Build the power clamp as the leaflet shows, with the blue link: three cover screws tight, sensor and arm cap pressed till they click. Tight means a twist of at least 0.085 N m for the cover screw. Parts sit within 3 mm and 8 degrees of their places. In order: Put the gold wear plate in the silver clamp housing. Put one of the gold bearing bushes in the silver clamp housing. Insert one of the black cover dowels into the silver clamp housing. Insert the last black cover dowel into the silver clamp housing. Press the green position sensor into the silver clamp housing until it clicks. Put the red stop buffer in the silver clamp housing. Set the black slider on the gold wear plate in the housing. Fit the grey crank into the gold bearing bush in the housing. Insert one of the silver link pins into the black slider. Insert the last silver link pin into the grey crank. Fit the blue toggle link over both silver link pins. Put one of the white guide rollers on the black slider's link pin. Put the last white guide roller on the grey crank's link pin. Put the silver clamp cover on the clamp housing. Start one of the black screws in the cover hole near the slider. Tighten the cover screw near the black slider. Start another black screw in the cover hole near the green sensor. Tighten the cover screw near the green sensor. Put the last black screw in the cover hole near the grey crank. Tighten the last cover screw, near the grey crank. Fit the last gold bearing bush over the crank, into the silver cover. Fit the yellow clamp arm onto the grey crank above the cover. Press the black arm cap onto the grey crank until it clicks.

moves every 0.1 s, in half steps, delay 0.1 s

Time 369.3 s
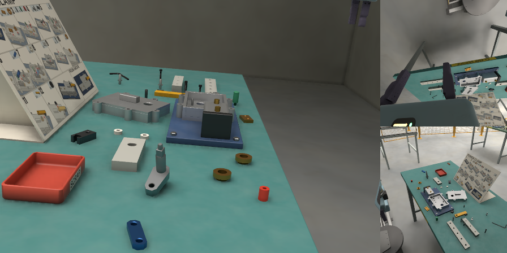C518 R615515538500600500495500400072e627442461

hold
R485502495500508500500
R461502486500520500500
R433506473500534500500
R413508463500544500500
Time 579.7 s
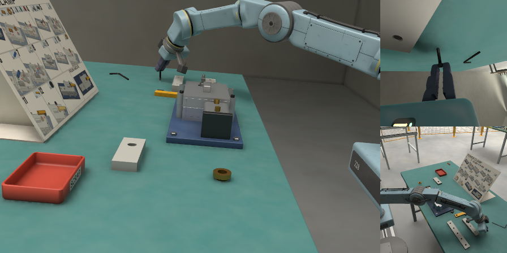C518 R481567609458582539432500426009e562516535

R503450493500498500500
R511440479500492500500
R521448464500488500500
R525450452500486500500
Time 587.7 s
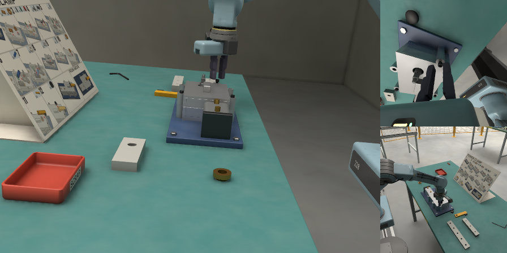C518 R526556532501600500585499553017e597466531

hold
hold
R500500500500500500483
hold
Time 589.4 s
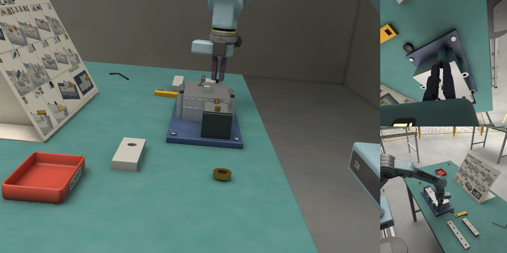C518 R526556531500600500593500462008e595463525

R499500498502612499500
R497500499502612499500
R497500499502612499500
R498500501500612500500
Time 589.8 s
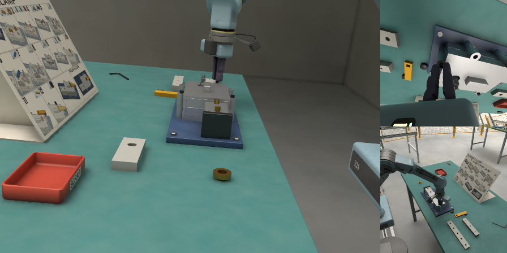C518 R525556531500600500534500406008e591460518

R498500501500612500500e486494473
R498500501501612497500
R498500501499616498500
R498500501500616500500
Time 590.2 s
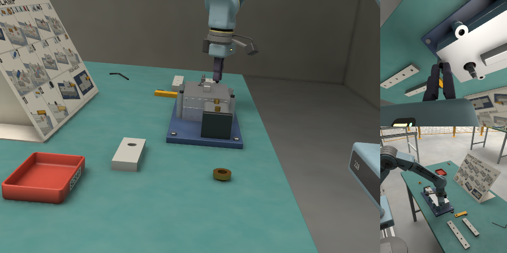C518 R524556531499600500461500408008e588459511

R499500503500616500500
R499500503499618498500
R501500502499618498500e485500474
R501500502500616500500
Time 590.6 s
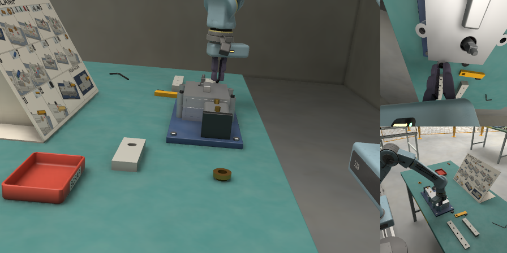C518 R524556532500600500402500482008e584458504

R501500502500616500500
R501500502500616500500
R501500502500616500500
R503500501500618500500
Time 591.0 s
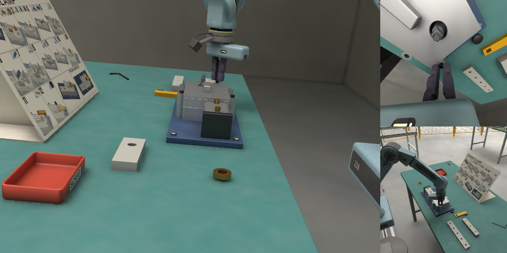C518 R524556533500600501424500565008e580458498

R503500501500618500500e486502473
R503500501501612502500
R502500499501598502500
R500500500501576502500
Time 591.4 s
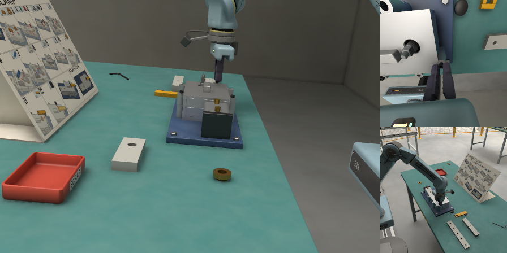C518 R525556533500600500490500599008e576459491

R500500500500540500500
hold
hold
R495500503501460502515
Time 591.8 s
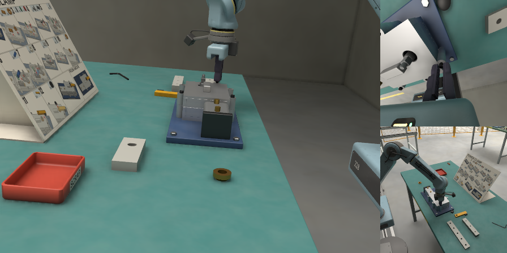C518 R525556533500600500525500597008e575460488

R494500506500418500508
R495500503500394500500
R495500499498388501500
R493500497500382500500
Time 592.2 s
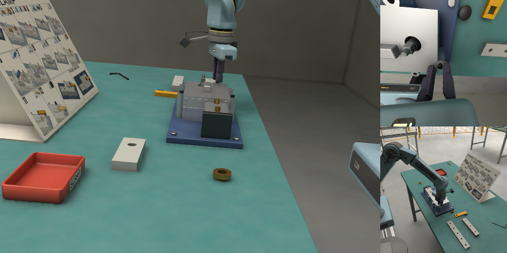C518 R524556533500600500476500597016e577459492

R493500497500380500500e518498538
R494500494500382500500
R497498495500382500500
R499500491499384498500
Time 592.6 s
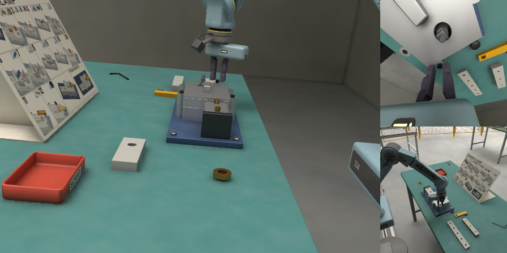C518 R523556532499600500405499532016e581459500

R502500492499382498500
R503500493500384500500
R503500493500384500500e521500532
R506500494500382500500
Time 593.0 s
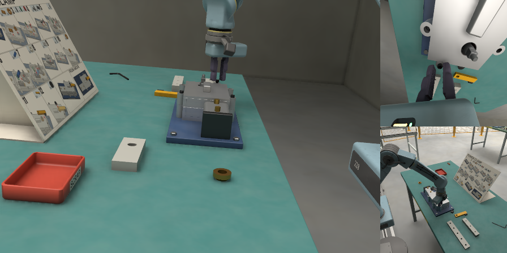C518 R523556531500600500410500457016e584459505

R507500496500382500500
R505500497500384500500
R506500499500388500500
R508500502500388500500
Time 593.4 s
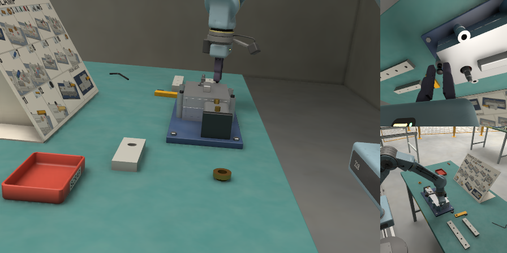C518 R525556530500600500486500401016e588459512

R508500502500388500500e521508536
R507502503500388500500
R506502506500388500500
R505500504500388500500
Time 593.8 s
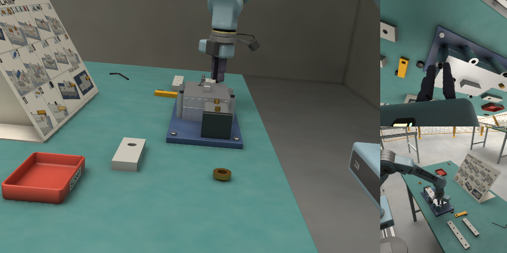C518 R526556530500600501565501424016e592461519

R503500505499392498500
R501500506499392498500
R500500507498394501500
R500500507498396501500e514520536
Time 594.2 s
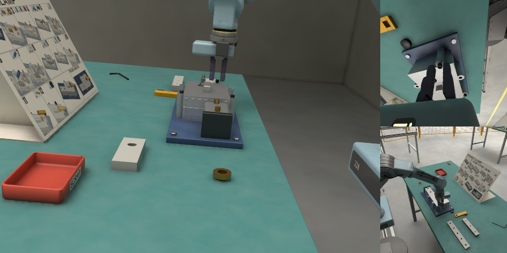C518 R527556531501600501599500486016e595463525

R499500505500402500500
R496500505500420500484
R496500500500456500500
R496502498500502500500
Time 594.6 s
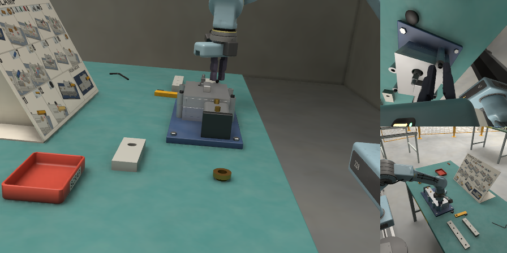C518 R526556533500600501584500554015e597467531

R501502497500550500500
R501502497500584500500
R501502497500600500500
R500502496500606500500e490488476
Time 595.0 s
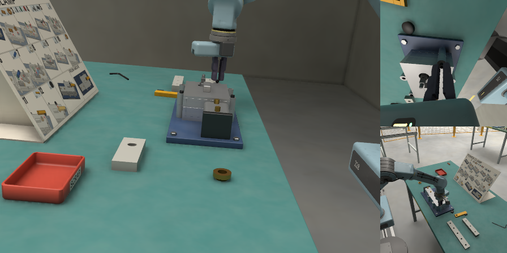C518 R526556532500600501598500519007e596466529

R500502496500608500500
R500502496500608500500
R498502497500608500500
R498502497500608500500
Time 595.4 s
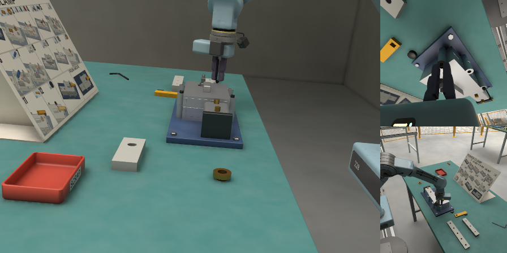C518 R526556531500600500581501442007e594462523

R496502498500612500500
R496502498500612500500e484492472
R496502498500612500500
R495502499499612498500
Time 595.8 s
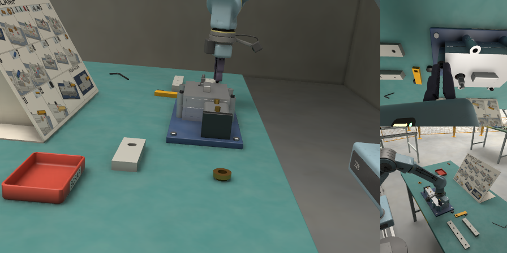C518 R525556531499600500511500401007e591460516

R496502500499614498500
R496502500500616500500
R497502502500616500500e484498472
R497502502500618500500
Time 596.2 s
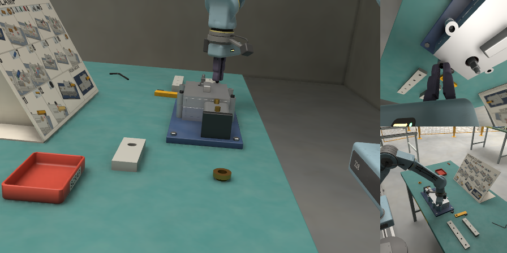C518 R524556531499600500431500428007e587459509

R498502504500616500500
R498502504500620500500
R499502505500620500500
R500502504500618500500e483502475
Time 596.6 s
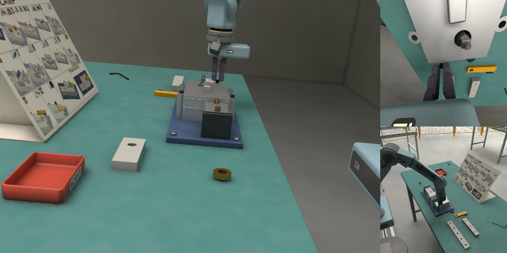C518 R524556532500600500400499507007e583458502

R500502504500618500500
R502502503500616500500
R502502503500618500500
R504502502500618500500
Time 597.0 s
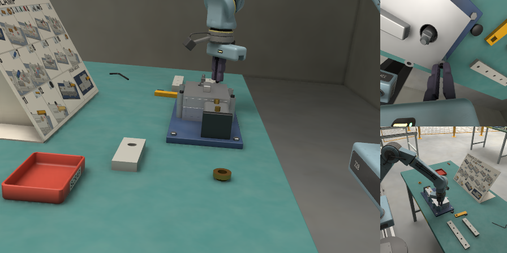C518 R524556532500600500434500575007e579459496

R504502502500612500500e484504472
R503502501500602500500
R503502501500570500500
R500502500500532500500
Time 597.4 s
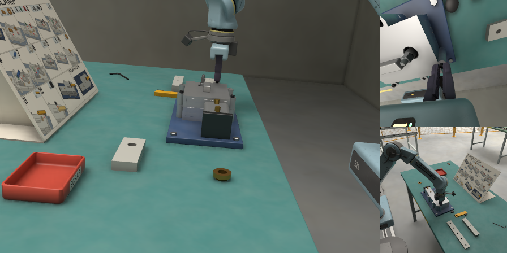C518 R525556533500600500518500598007e575460490

hold
hold
R498502504500460500514
R497502507500418500508
